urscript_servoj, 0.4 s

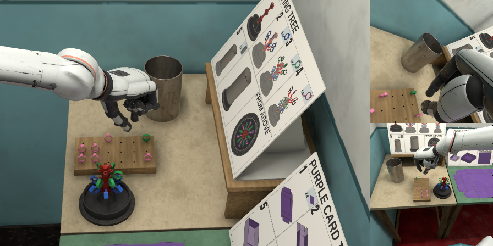R joints 6 5 112 29 27 -65, 669 6 146, 17 -8 -98, 92 38 13, 0, tips 21 51 177, 23 82 178, 9 62 105, -14 57 94, -30 56 85. Torso joints 455. Base. Camera 134 -906 1157, 44 57 -69, 83 -56 6
servoj([0.0983, 0.0888, 1.9609, 0.5035, 0.4716, -1.1388])
rq_move(254)
set_thumb([0.021, 0.051, 0.177])
set_index([0.023, 0.082, 0.178])
set_middle([0.009, 0.062, 0.105])
set_ring([-0.014, 0.057, 0.094])
set_little([-0.030, 0.056, 0.085])
set_torso([0.455])
set_base([0.000, 0.000, 0.0000])

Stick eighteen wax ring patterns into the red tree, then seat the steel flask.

servoj([0.1071, 0.2365, 1.8434, 0.7159, 0.5855, -1.6815])
set_thumb([0.021, 0.050, 0.177])
set_index([0.022, 0.082, 0.178])
set_little([-0.030, 0.055, 0.084])
